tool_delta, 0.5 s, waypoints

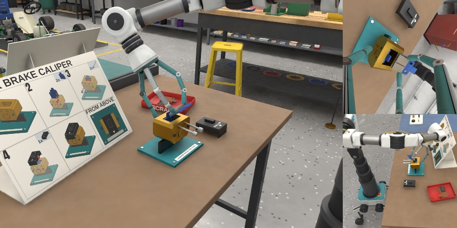R 18 380 813, 57 79 -22, 65 -60 -47, 86, tips 0 -87 200, 28 13 200, -27 13 200. Base. Camera 527, 1 44 90, 100 -2 0

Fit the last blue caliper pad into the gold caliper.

R499495506500500500485i478497495m520498495 B500500500
